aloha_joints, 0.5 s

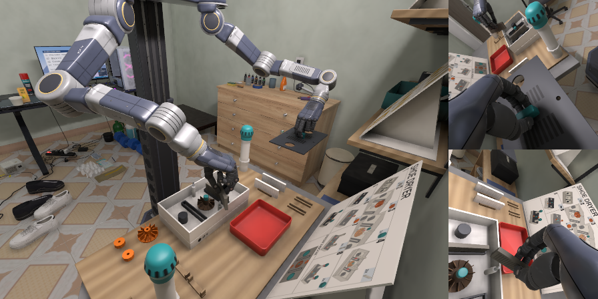R joints 56 51 -86 75 78 -48 -52, 551 -194 151, 15 0 -99, 53 84 8, 3, tips 15 37 124, 23 55 125, 7 55 125, -10 41 57, -21 40 52. L joints 42 58 -62 41 86 -87 -100, 541 296 162, 0 0 -100, 0 100 0, 9, tips 15 -35 124, 24 -59 125, 6 -59 125, -10 -41 59, -20 -38 54. Torso joints 763. Base. Camera 864 -536 529, -59 65 -48, 73 69 4
[0.741, 1.017, -1.089, 0.723, 1.508, -1.522, -1.737, 0.09, 0.015, -0.035, 0.124, 0.024, -0.059, 0.125, 0.006, -0.059, 0.125, -0.010, -0.041, 0.059, -0.020, -0.038, 0.054, 0.983, 0.888, -1.508, 1.304, 1.361, -0.837, -0.912, 0.03, 0.015, 0.037, 0.124, 0.023, 0.055, 0.125, 0.007, 0.055, 0.125, -0.010, 0.041, 0.057, -0.021, 0.040, 0.052, 0.763, 0.000, 0.000, 0.000]

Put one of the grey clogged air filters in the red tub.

[0.742, 1.018, -1.089, 0.726, 1.508, -1.523, -1.736, 0.00, 0.017, -0.054, 0.118, 0.022, -0.050, 0.122, 0.006, -0.049, 0.121, -0.010, -0.041, 0.058, -0.020, -0.038, 0.054, 0.739, 0.624, -1.251, 1.286, 0.423, -0.563, 0.060, 0.00, 0.016, 0.052, 0.119, 0.022, 0.047, 0.122, 0.006, 0.047, 0.121, -0.010, 0.043, 0.056, -0.021, 0.041, 0.051, 0.763, 0.000, 0.000, 0.000]
